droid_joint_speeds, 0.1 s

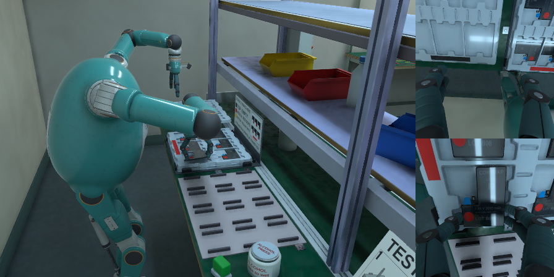R joints 80 50 -74 127 72 -88 93, 351 -100 46, 11 -1 -99, 99 2 11, 71, tips 0 -46 145, 12 42 146, -12 41 146. L joints 80 99 -54 131 -71 91 -36, 323 318 211, 0 1 -100, 0 -100 -1, 126, tips 0 76 146, 12 -74 147, -12 -74 147. Torso joints 474. Base. Camera 75 -1392 709, 22 89 -40, 97 -23 1

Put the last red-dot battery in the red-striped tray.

[-0.04, -0.02, -0.02, -0.02, -0.05, 0.03, 0.02, 0.56, 0.000, 0.000, 0.000, 0.000, 0.000, 0.000, 0.000, 0.000, 0.000, 0.00, 0.00, 0.00, 0.00, 0.00, 0.00, 0.01, 0.00, 0.000, 0.000, 0.000, 0.000, 0.000, 0.000, 0.000, 0.000, 0.000, 0.000, 0.000, 0.000, 0.00]
